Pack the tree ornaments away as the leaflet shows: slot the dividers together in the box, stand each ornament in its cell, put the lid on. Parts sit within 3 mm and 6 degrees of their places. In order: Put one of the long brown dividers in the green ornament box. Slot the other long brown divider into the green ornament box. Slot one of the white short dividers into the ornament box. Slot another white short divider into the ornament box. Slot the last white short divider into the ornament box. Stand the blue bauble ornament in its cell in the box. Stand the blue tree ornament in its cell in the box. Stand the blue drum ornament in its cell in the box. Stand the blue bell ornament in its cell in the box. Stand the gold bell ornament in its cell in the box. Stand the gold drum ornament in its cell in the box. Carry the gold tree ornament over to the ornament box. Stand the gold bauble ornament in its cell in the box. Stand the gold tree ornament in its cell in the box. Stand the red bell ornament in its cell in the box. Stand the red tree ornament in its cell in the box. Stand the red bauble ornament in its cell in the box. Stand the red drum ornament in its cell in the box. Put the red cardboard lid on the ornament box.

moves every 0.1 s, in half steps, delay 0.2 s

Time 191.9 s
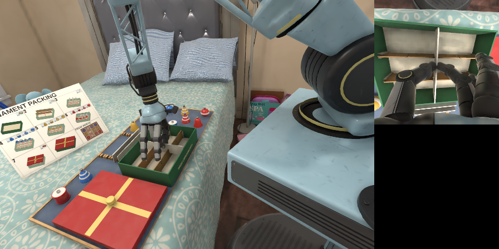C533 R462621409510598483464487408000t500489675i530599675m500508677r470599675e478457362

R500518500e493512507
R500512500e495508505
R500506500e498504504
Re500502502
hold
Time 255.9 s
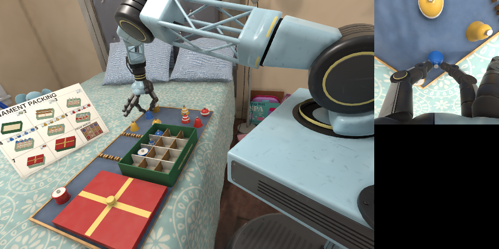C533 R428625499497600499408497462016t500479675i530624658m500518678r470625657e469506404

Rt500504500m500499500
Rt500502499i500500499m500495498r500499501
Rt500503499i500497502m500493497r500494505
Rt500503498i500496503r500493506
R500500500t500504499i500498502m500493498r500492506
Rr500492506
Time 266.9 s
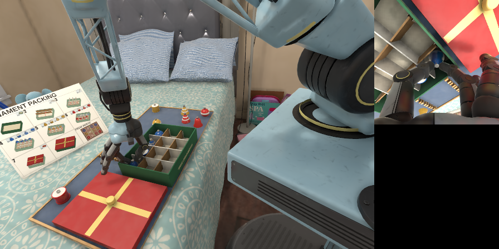C533 R432624393492600496409491460009t500483676i530606671m500516677r470606670e472462337

hold
Rm500503500
R500498500
hold
R500498500m500503501
R500498500
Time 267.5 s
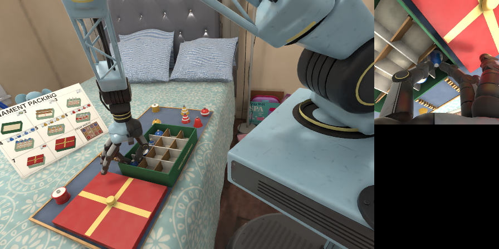C533 R432623393492600496409491460012t500481676i530606671m500517677r470606670e473461337

R500484500
R500460500m500501500
R496450520498500498500t500499500i500508495m500499500r500508495
R485460555495500495500t500498500i500513491r500512492
R477480584491500493500i500514490r500514490
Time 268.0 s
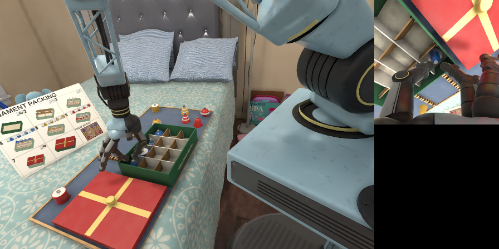C533 R432617393492600496409491460015t500481676i530606670m500519677r470606670e475459335

R474492596491500493500i500510492r500510492
R474498599493500495500i500506495r500507495e471542571
R474500599493500495500i500504497m500500501r500504497e474544577
R475502602493500495500
R473500599493500495500i500501499
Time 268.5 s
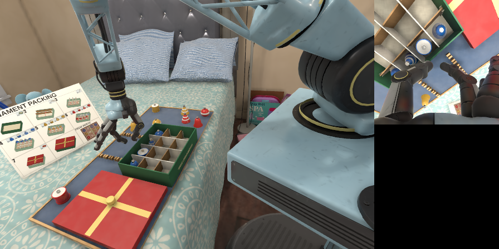C533 R426613416498599489408494461015t500479676i530623659m500518678r470623658e470465347

R474500599494500497500
R473500599494500497500
R476502598492500497500i500503497
R474502598493500495500i500505496
R474504599493502495500
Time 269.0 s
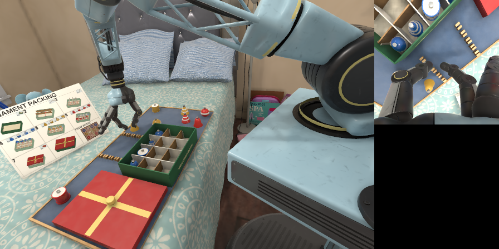C533 R419613443503598483408496461016t500479676i530621660m500518678r470624657e464481368

R474506598494502497500i500502498
R479514588494500497500
R484520566494500499500
R489520539496500500500
R496510516
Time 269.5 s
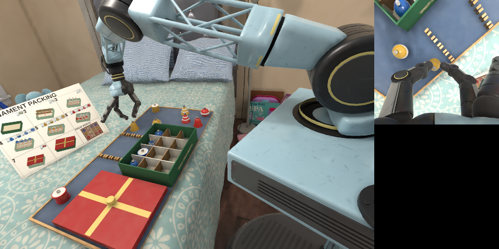C533 R412615468508597476408498461016t500479676i530625657m500518678r470624657e464502392

hold
hold
R500518500t500499500m500501500e503502506
R502536500t500496500m500504500e503512508
R502540502e499522506
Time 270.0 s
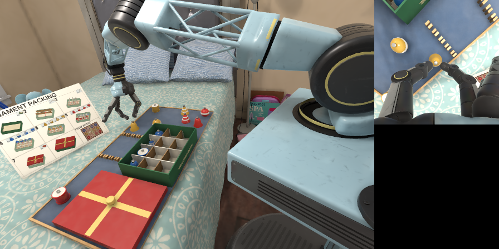C533 R411617472508597475408498461016t500479676i530625657m500518678r470624657e465509399

R500532500
R500518498
hold
hold
R500500500
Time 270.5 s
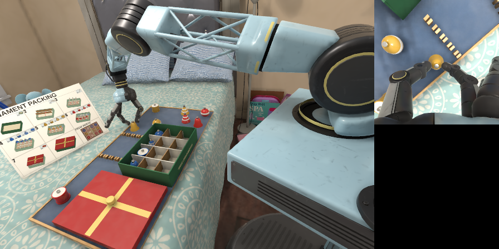C533 R412626472508596475408498461023t500475676i530625657m500522678r470624657e465514401

Rt500502500m500497500
Rt500505500m500494500
Rt500505500
Rt500505500m500494500
Rt500501500m500498499
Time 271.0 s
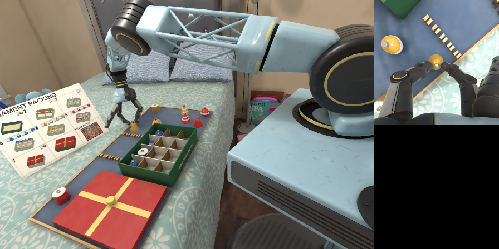C533 R412625472508597475408498461017t500478676i530625657m500519679r470624657e465513400

Rt500504498i500498502m500493497r500499501
Rt500505498i500494505m500491496r500496504
Rt500505498i500493506r500494505
R500500500i500494505r500494505
Rt500504499i500494505m500496499r500495504
Rr500495504
R500498500i500498501
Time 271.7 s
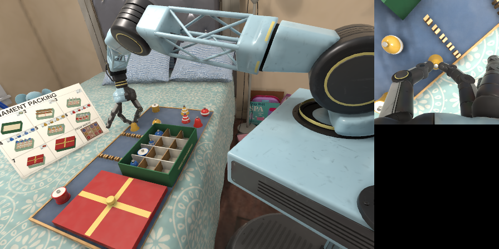C533 R412625472508597475408498461009t500481675i530618663m500514677r470619662e465513400

R500496500i500501499m500495499
R500494500i500500499
R500492500t500505499i500496503m500493498r500499501
Rt500504499i500492505m500494498r500496502
Ri500492505m500495499r500497502
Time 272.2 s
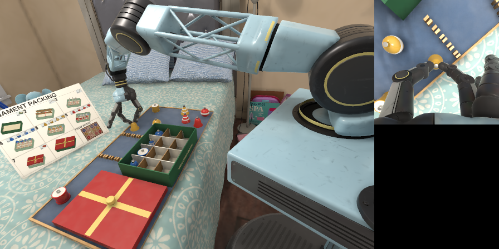C533 R412625472508597475408498461008t500482675i530615665m500514678r470614666e465513400

Rm500495498r500498501
Ri500495503r500495503
R500494500r500496503
R500474500t500503499i500499500m500497499r500497502
R500448500t500502499i500503498r500500499
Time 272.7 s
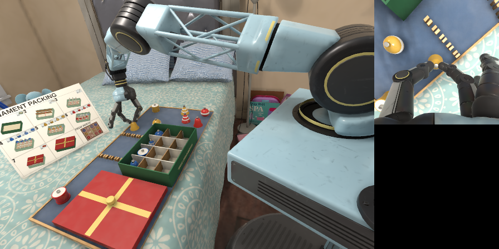C533 R412624472508597475408498461008t500482676i530606671m500514678r470610669e465512400

R502422500i500505497r500503498
R503410494i500505497r500503498
R514426466500498502500
R528454433498498502500
R537476414e503416428
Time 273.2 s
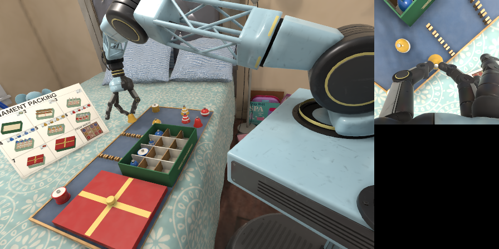C533 R412609471507597475408497461008t500482676i530608669m500514678r470610669e466503397

R541492410498498500500
R542498406
R540500404500498500500t500503499m500496499
R540500406500498500500t500504499i500499501r500499501
R542500408498498500500i500498501r500498501
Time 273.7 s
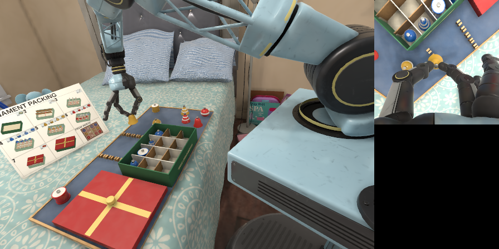C533 R421602449505596474408495460008t500482676i530609668m500514678r470609669e467481378

R542498408498498500500i500498502m500495498e519446444
R542498406498498500500e523446444
R542498406498498500500e525450445
R540500406498498500500
R540500406498496500500i500500499r500499500
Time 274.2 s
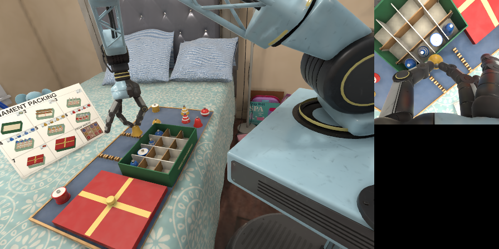C533 R432602424504596474409493459008t500482676i530608670m500514678r470607670e471465361

R542500406
R540502408500498500500t500503499m500496499r500501500
R539504412500498502500i500501500
R533510428
R525516449498500500500i500501500r500501499
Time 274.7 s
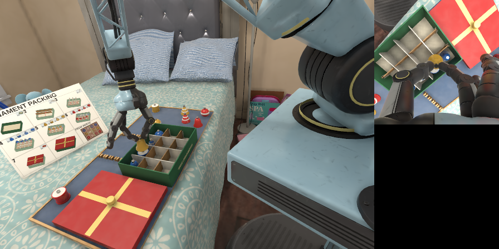C533 R443603398504596474410492457008t500482676i530607669m500514678r470607670e479454346

R511512475i500501499
R503504492
hold
hold
R498520500
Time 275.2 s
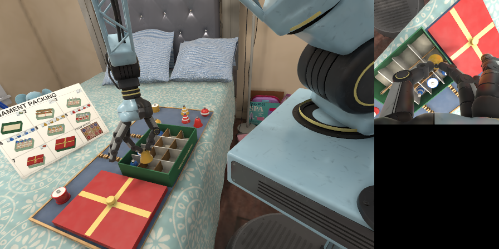C533 R449605387503596473410491457008t500482676i530609669m500514678r470609669e482450341

R496542500
R496560500e467536522
R500566502
R502554500i500501499r500501499
R500538500
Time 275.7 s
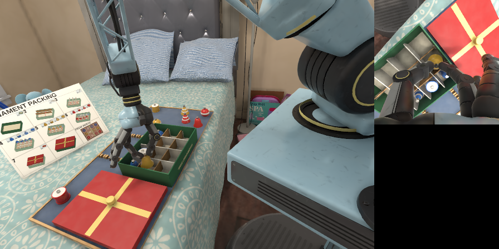C533 R448614386504596473410491457008t500482676i530609668m500514678r470609669e477455343

R500522500
R500514500
R500508500
hold
hold
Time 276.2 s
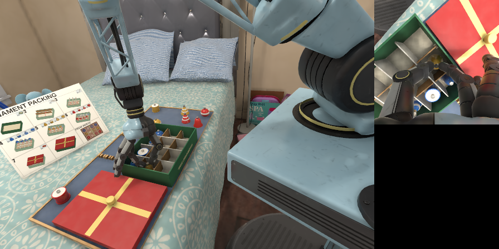C533 R448623386504596473410491457008t500482676i530610668m500514678r470610668e472462346

hold
Rt500501499m500498499
Rt500499500m500499500
Rm500501500
hold
Rt500499500m500502500
Rt500498500
Rm500502500
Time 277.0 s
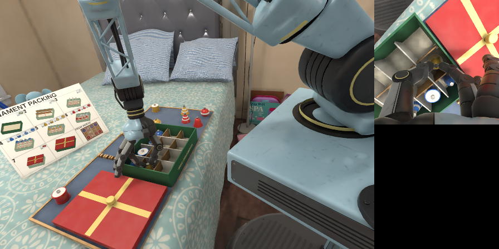C533 R448624386503596473410491457010t500481676i530610668m500515679r470610668e472462346

Rt500499500i500504497m500503500r500504497
Ri500509494m500502500r500509494
R500498500i500509493r500510493
Ri500508494r500508494
R502496500i500506496r500505496
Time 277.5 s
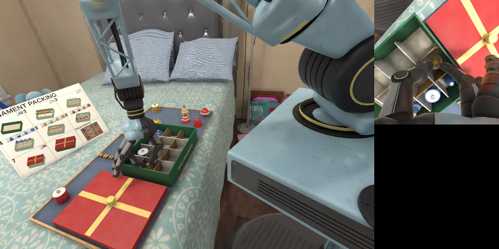C533 R448624386503596473410491457015t500480676i530616663m500518679r470616664e472462346

R502482500i500504497r500504497
R500456500i500502498
R499448522502500502500r500501499
R496460562503502504500
R493480592503502504500r500501499
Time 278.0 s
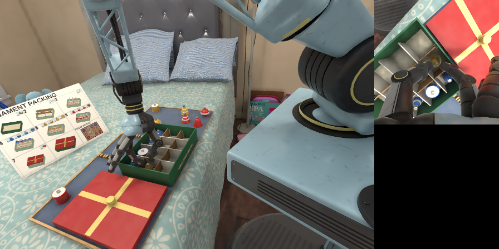C533 R448617387503596473410490457015t500480676i530623658m500518679r470624657e474459345

R491492604503502504500i500501500r500504497
R493498606503502504500
R493500608503502504500r500502498
R493500608503502506500
R493500606505502507500e500522564
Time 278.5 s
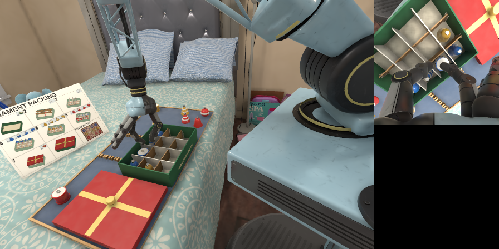C533 R446613412498597476410488458015t500480676i530625657m500518679r470625657e475459356

R493500606505502507500e500524564
R491500606505504507500e498526562
R491500606505504505500e499528560
R493500606505502505500
R493500604505502507500
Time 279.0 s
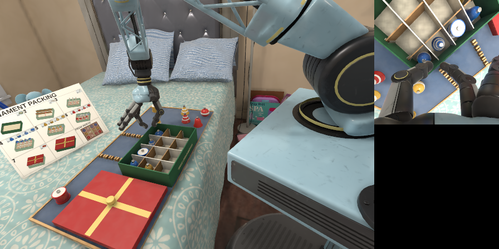C533 R444613442493598480410485460015t500480676i530625657m500518679r470625656e474467373

R493500604505502507500
R493500606505502507500
R491500606505504507500
R493502606505504507500
R493502606505502507500
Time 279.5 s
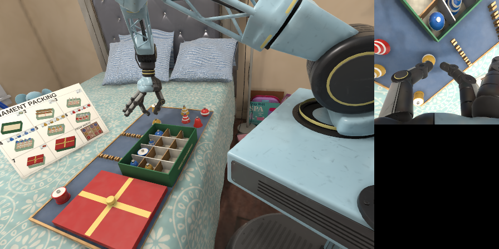C533 R442613471489598484410483460015t500480676i530625657m500518679r470625656e474477390

R493500606505502507500
R493500606505502507500
R493502606505502507500
R493506606505502507500
R493512592505504507500e528554564
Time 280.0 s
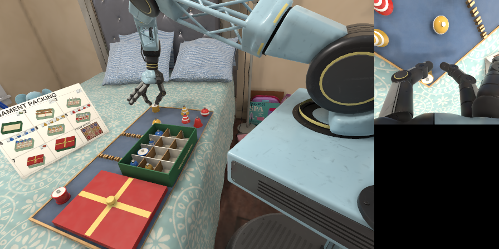C533 R439613500484598488410480462015t500480676i530625657m500518679r470625656e478490408

R495520572505504505500e526546552
R496518546505502505500
hold
R498502502502500502500
R498498498
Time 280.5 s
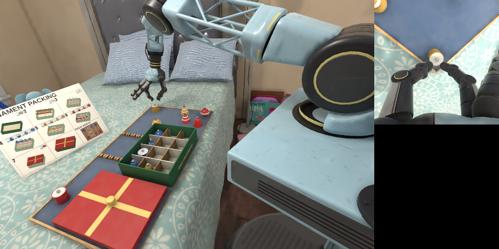C533 R438617519480598491410478463015t500480676i530625657m500518679r470625656e484504424

hold
R500508500
R498526500
R498538500
R498536500
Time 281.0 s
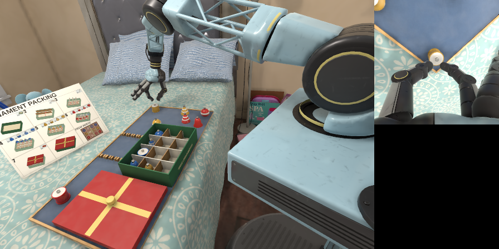C533 R438618519480598492410478463015t500480676i530625657m500518679r470625656e484505424

R500524500
hold
hold
Rt500499501m500499499
hold
Rt500502501
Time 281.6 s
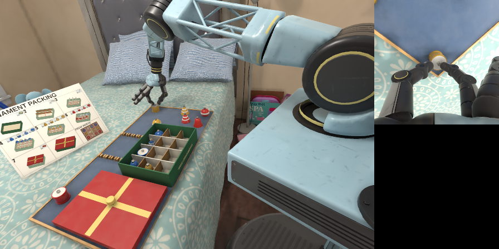C533 R438624519480598492410478463013t500482675i530625657m500518678r470625656e484509425

Rt500503501
Rt500504501
Rt500504500
Rt500505500m500499500
Rt500505500m500500501
Rt500505500
Rt500505500
Rt500504498i500498501m500491497r500497502
Rt500509495i500495505m500483493r500493506
Rt500513493i500493506m500477490r500493506
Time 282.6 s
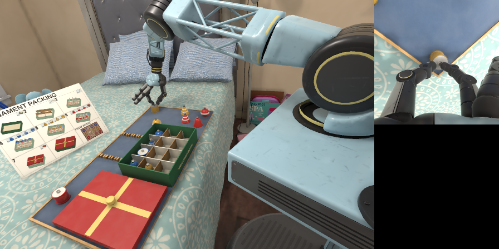C533 R438624519480598492410478463007t500488676i530625657m500519679r470625657e484509425

R498506498i500492506r500492506
Ri500492506r500492506
Ri500492506r500492506
Ri500492505r500492505
Ri500492505r500492505
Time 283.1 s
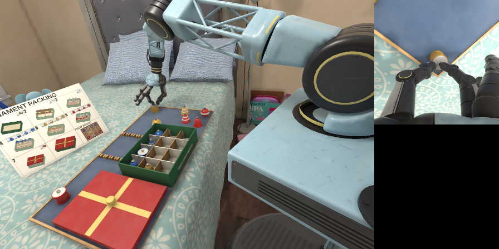C533 R438624519480598492410478463007t500488676i530614666m500518678r470614666e484509425

Ri500492505r500492505
Ri500492505r500492505
Ri500492504r500492504
R498504498
R498502498
